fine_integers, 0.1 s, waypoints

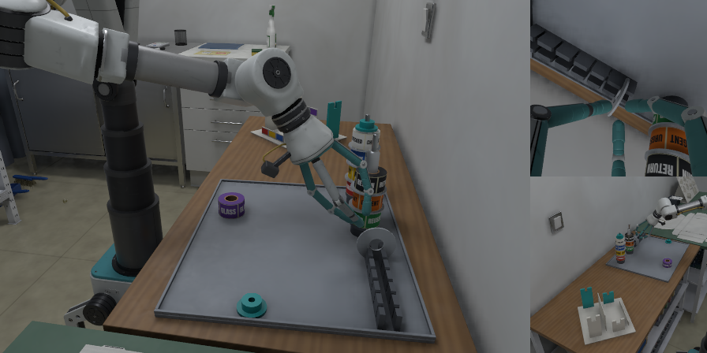R 672 -447 100, 57 2 -82, -4 100 0, 20, tips 0 -17 199, 14 8 199, -15 8 199. Base. Camera 605 -1086 466, -14 90 -42, 99 16 1
67186,-44705,10040,-582,25315,137,2044,0,-1672,19942,1411,838,19929,-1455,826,19913,0,0,0

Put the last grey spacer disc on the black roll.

67484,-44683,9603,-525,25345,190,2096,0,-1699,19949,1443,869,19940,-1496,836,19924,6,-3,1
